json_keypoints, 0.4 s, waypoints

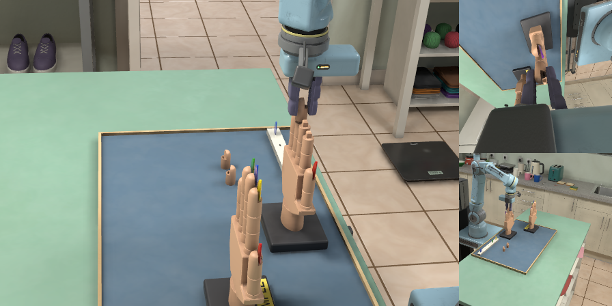R 419 -109 226, 0 1 -100, -100 2 0, 16. Camera 676 782 688, -15 -85 -51, -99 15 5
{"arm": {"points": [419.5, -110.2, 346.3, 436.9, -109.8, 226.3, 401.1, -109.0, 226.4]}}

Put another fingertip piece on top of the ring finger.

{"arm": {"points": [419.9, -110.9, 343.2, 429.3, -110.4, 223.2, 409.3, -110.0, 223.2]}}
